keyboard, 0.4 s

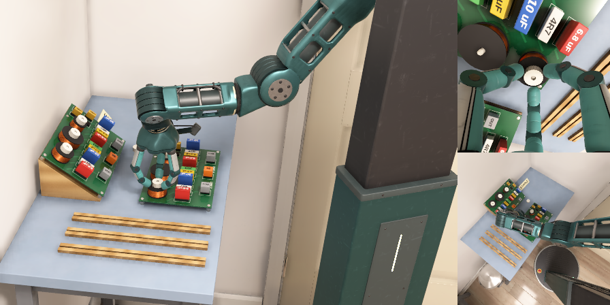R -104 895 1331, 0 100 0, -11 0 -99, 29, tips 0 -23 152, 20 11 152, -20 11 152. Base. Camera 949, 4 52 85, 100 -7 0

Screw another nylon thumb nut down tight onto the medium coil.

> q48
